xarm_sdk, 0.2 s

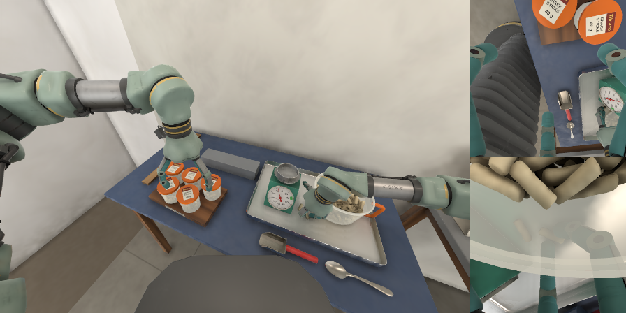R 438 -286 803, 20 -3 -98, -97 12 -21, 83, tips 0 -117 122, 14 8 148, -13 8 148. L 420 126 1029, 0 0 -100, 100 -9 0, 119, tips 0 68 147, 59 -33 147, -59 -34 147. Base. Head 0 40. Camera 111 -1 1367, 76 0 -65, 0 -100 0
right.set_servo_cartesian([437.5, -286.1, 803.4, -168.2, -0.1, -97.3])
right.set_gripper_position(499)
right.move_thumb(0.0, -117.3, 122.1)
right.move_index(14.0, 7.9, 147.5)
right.move_middle(-13.5, 8.0, 147.5)
left.set_servo_cartesian([420.4, 126.0, 1029.1, -179.9, 0.1, 84.9])
left.set_gripper_position(714)
left.move_thumb(0.0, 67.6, 146.6)
left.move_index(58.8, -33.4, 146.7)
left.move_middle(-58.8, -33.6, 146.5)
base.move(0.0, 0.0, 0.0)
head.move(0.0, 40.1)

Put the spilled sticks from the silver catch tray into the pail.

right.set_servo_cartesian([437.5, -285.7, 802.9, -168.2, -0.1, -97.4])
right.set_gripper_position(442)
right.move_thumb(0.0, -117.4, 122.1)
right.move_index(7.1, 3.8, 146.5)
right.move_middle(-6.5, 4.0, 146.5)
left.set_servo_cartesian([420.3, 126.1, 1029.1, -179.9, 0.1, 84.9])
left.set_gripper_position(717)
left.move_thumb(0.0, 67.8, 146.6)
left.move_index(59.0, -33.7, 146.6)
left.move_middle(-59.1, -33.9, 146.5)
head.move(0.1, 40.1)
